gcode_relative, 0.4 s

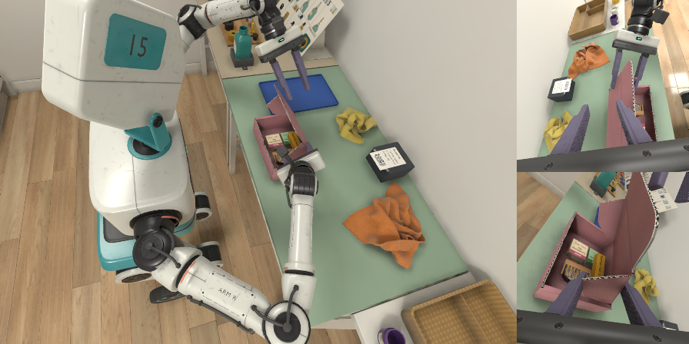R 500 0 131, 38 73 -58, 84 0 54, 64. L 506 121 281, 35 -59 -73, -94 -19 -29, 52. Base. Camera 160 -425 844, 23 46 -86, 95 -28 10

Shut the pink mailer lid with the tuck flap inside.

T1 G91 G1 X0.0 Y0.0 Z0.0 A0.0 B0.0 C0.0 S54.1
T2 G91 G1 X-9.0 Y-50.5 Z-8.4 A0.8 B-1.2 C-4.2 S51.8
